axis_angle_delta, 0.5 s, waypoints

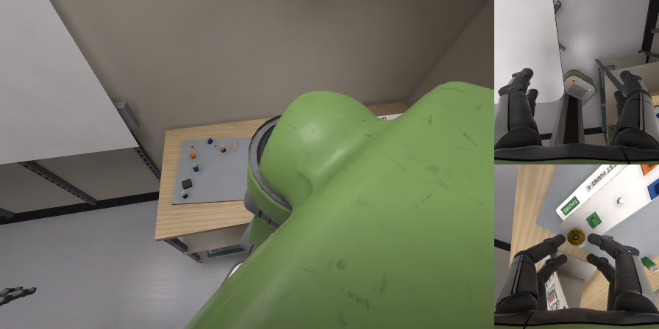R 71 -623 123, 0 0 -100, 94 -33 1, 33, tips 18 -24 147, 18 25 147, -18 24 146, -18 -24 146. L 515 322 202, 0 0 -100, 52 -85 0, 126, tips 18 74 147, 18 -74 147, -18 -74 147, -18 74 147. Base. Head -56 55. Camera 72 -61 777, 32 -47 -82, -83 -56 0

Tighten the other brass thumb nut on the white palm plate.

right position: 0.0 0.0 -0.4; rotation: 0.32 0.37 -0.87 0.8; gripper: 1.5; thumb: 0.0 1.0 0.0; index: 0.0 -1.0 0.0; middle: 0.0 -0.9 0.0; ring: 0.0 1.0 0.0
left position: 0.0 0.0 0.0
base: 0.0 0.0 0.0
